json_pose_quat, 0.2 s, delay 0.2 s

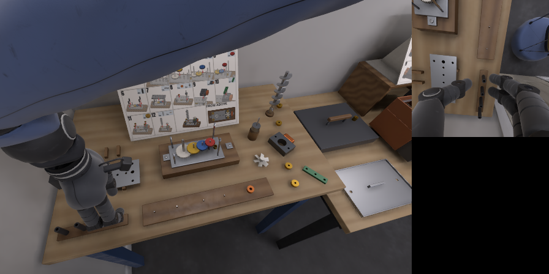R 757 158 120, 0 0 -100, -99 16 0, 34, tips 0 -29 177, 15 27 178, -15 28 178. Base. Camera 530 34 588, 53 -28 -80, -42 -91 4
{"arm": {"position": [0.757, 0.158, 0.120], "rotation": [0.001, 0.650, -0.760, 0.000], "gripper": 0.034, "thumb": [0.000, -0.029, 0.177], "index": [0.015, 0.027, 0.178], "middle": [-0.015, 0.028, 0.178]}, "base": [0.000, 0.000, 0.000]}

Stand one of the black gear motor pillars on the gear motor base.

{"arm": {"position": [0.749, 0.187, 0.099], "rotation": [0.002, 0.636, -0.772, -0.001], "thumb": [0.000, -0.029, 0.176]}}
